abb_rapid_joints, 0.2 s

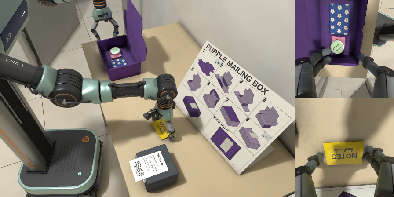R joints 42 -7 47 -5 -89 -113, 620 -168 816, 0 1 -100, -47 88 1, 101, tips 0 -61 146, 12 57 147, -12 58 147. L joints -8 44 130 52 -104 50, 360 306 929, 6 -13 -99, -94 -34 -2, 65, tips 0 42 145, 12 -40 147, -12 -41 146. Torso joints 752. Base. Camera 556 -707 1623, 1 65 -76, 100 -2 -1
T_ROB_R: MoveAbsJ [42.0,-6.9,47.1,-4.7,-89.3,-113.2], vmax, fine, tool0;
T_ROB_R: g_MoveTo 101.0;
T_ROB_R: Set_thumb [0.0,-60.7,145.9];
T_ROB_R: Set_index [11.5,57.0,146.9];
T_ROB_R: Set_middle [-11.5,57.9,147.0];
T_ROB_L: MoveAbsJ [-7.7,44.0,130.2,52.2,-104.2,49.8], vmax, fine, tool0;
T_ROB_L: g_MoveTo 64.9;
T_ROB_L: Set_thumb [0.0,41.6,145.3];
T_ROB_L: Set_index [11.5,-40.0,146.5];
T_ROB_L: Set_middle [-11.5,-40.6,146.5];
Set_torso [751.6];
Set_base [0.0,0.0,0.0];

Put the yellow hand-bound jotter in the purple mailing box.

T_ROB_R: MoveAbsJ [42.2,-6.8,46.4,-4.4,-89.0,-113.4], vmax, fine, tool0;
T_ROB_R: g_MoveTo 89.5;
T_ROB_R: Set_thumb [0.0,-54.3,146.6];
T_ROB_R: Set_index [11.5,51.5,147.4];
T_ROB_R: Set_middle [-11.5,52.6,147.5];
T_ROB_L: MoveAbsJ [-7.5,43.8,130.1,52.1,-104.5,49.7], vmax, fine, tool0;
T_ROB_L: g_MoveTo 65.4;
T_ROB_L: Set_thumb [0.0,41.9,145.3];
T_ROB_L: Set_index [11.5,-41.3,146.5];
T_ROB_L: Set_middle [-11.5,-40.9,146.5];
Set_base [-0.1,-0.1,0.0];
